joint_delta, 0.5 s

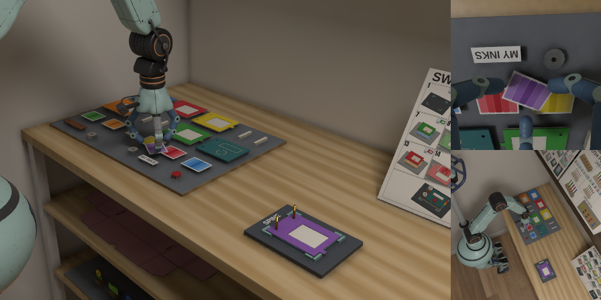R joints -4 31 115 -1 25 -55, 424 33 35, 0 0 -100, 50 87 0, 58, tips 0 -37 139, 32 19 139, -32 19 139. Torso joints 272. Base. Camera -264 -878 580, 64 62 -44, 70 -71 2

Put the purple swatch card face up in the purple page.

R499509501499491501501t500499501i500500500m500500500
